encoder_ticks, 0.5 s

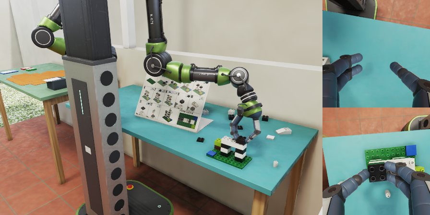R joints 68 -5 95 -27 -59 -157, 153 -605 107, -25 4 -97, -2 100 5, 25, tips 0 -19 144, 12 22 146, -12 23 146. L joints -21 -50 127 -36 -96 -62, 131 270 138, -1 0 -100, -8 100 0, 50, tips 0 34 145, 12 -33 146, -12 -33 146. Torso joints 762. Base. Camera -718 -1000 581, 68 65 -35, 68 -73 -2
2827,1990,3123,1740,1374,258,25,0,-19,144,12,22,146,-12,23,146,1810,1478,3493,1641,960,1338,50,0,34,145,12,-33,146,-12,-33,146,762,0,0,2048

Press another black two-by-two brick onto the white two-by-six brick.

2827,1995,3093,1735,1396,270,10,0,7,131,12,-5,135,-12,-4,134,1801,1479,3494,1644,952,1344,50,0,34,145,12,-33,147,-12,-33,147,762,0,0,2048
